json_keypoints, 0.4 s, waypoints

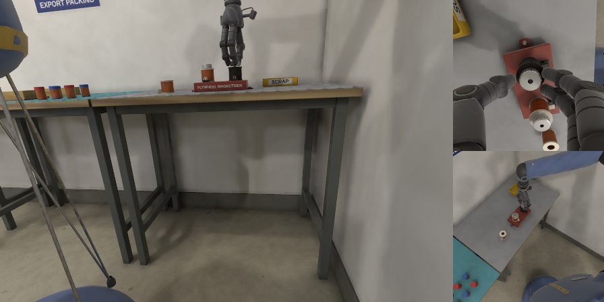R 796 0 912, 1 1 -100, -95 -31 -1, 40, tips 0 -32 177, 15 31 178, -15 31 178. Base. Camera 107 -602 845, 68 66 -31, 69 -73 -5
{"arm": {"points": [795.2, -0.8, 1031.5, 824.8, 9.3, 911.8, 767.4, -9.5, 911.3], "thumb": [0.0, -32.1, 176.7], "index": [15.2, 30.9, 178.1], "middle": [-15.2, 30.8, 178.3]}, "base": [0.0, 0.0, 0.000]}

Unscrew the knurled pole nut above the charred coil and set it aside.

{"arm": {"points": [795.1, -3.1, 1029.5, 822.7, -17.2, 909.7, 769.3, 11.3, 909.4], "index": [15.2, 30.8, 178.0], "middle": [-15.2, 30.6, 178.2]}, "base": [-0.2, 0.3, -0.001]}
